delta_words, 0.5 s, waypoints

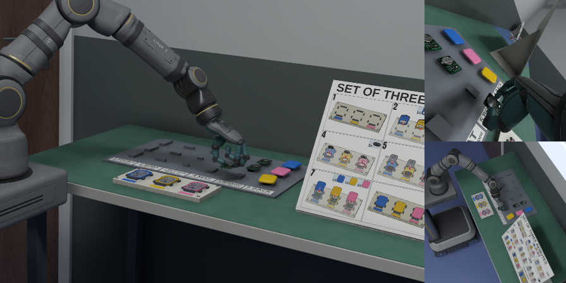R 68 469 1581, 0 100 1, 89 0 -45, 12, tips 14 22 91, 15 55 92, 5 38 54. Base. Camera 503, 1 25 97, 100 -6 0

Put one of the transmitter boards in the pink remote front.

R left 73 down 7 near 81 cw 1 close 12t500502499i500496498m500500500 B500500500
